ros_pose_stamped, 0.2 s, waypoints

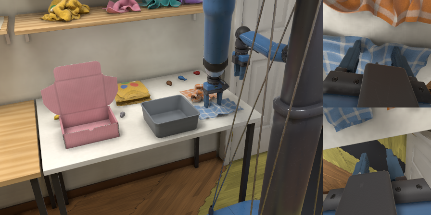R 477 -171 913, 0 -1 -100, 100 -1 0, 38. L 452 -3 794, 1 0 -100, 0 -100 0, 65. Base. Camera -831 763 1584, 82 -31 -48, -37 -93 -3
right_pose: {position: {x: 0.4771, y: -0.1712, z: 0.9127}, orientation: {x: 0.710, y: 0.705, z: -0.002, w: 0.003}}
right_gripper: {position: 0.0384}
left_pose: {position: {x: 0.4521, y: -0.0028, z: 0.7941}, orientation: {x: 1.000, y: 0.001, z: 0.003, w: 0.000}}
left_gripper: {position: 0.0647}
base: {forward: 0.0000, left: 0.0000, turn_left: 0.000}

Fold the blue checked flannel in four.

right_pose: {position: {x: 0.4777, y: -0.1712, z: 0.9124}, orientation: {x: 0.710, y: 0.705, z: -0.002, w: 0.003}}
left_pose: {position: {x: 0.4510, y: -0.0018, z: 0.7909}, orientation: {x: 1.000, y: 0.001, z: 0.002, w: 0.000}}
left_gripper: {position: 0.0687}
base: {forward: 0.0001, left: -0.0002, turn_left: 0.000}
